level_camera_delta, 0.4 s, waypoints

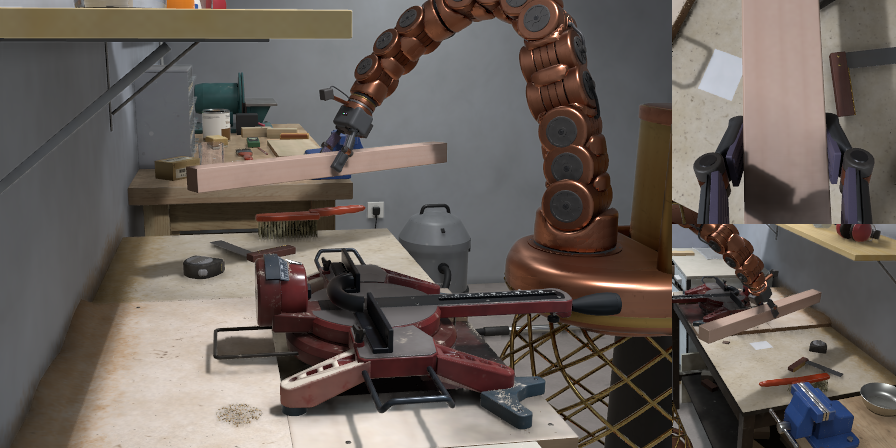R -14 273 1687, -47 82 -32, -58 -1 82, 51. Camera 500, 0 24 97, 100 0 0

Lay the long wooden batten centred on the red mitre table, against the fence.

R571484364499453499491
